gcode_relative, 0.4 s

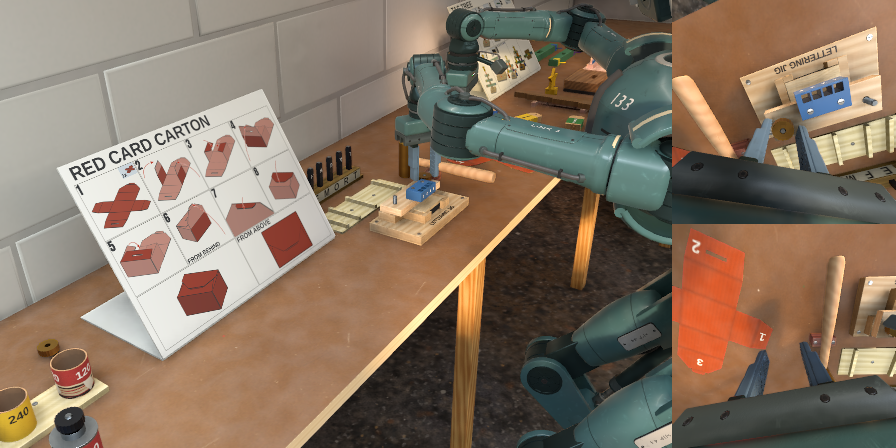R 409 -331 122, 0 -1 -100, 10 99 -1, 44. L 451 -145 73, -1 0 -100, 77 64 0, 34. Base. Camera 225 1084 613, 29 -84 -47, -95 -30 -4

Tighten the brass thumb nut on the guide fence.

T2 G91 G1 X0.1 Y0.5 Z6.0 A0.2 B0.5 C39.0 S34.4
